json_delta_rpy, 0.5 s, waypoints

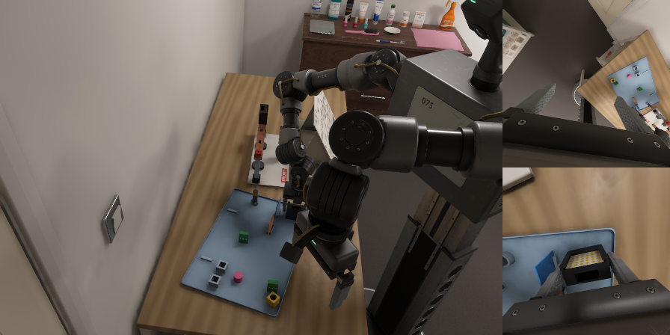R 246 -353 823, 0 0 -100, -78 63 0, 76. L 608 177 1339, 0 0 -100, 0 -100 0, 110. Base. Camera 929 482 1952, -37 -65 -66, -89 46 5

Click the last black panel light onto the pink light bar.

{"right": {"position": {"x": -0.1, "y": -1.2, "z": 18.3}, "rotation": {"roll": 0.0, "pitch": 0.0, "yaw": -0.8}, "grip": 0.53}, "left": {"position": {"x": -0.1, "y": -0.2, "z": 0.0}}, "base": {"forward": 0.0, "left": -0.1, "turn_left": 0.0}}
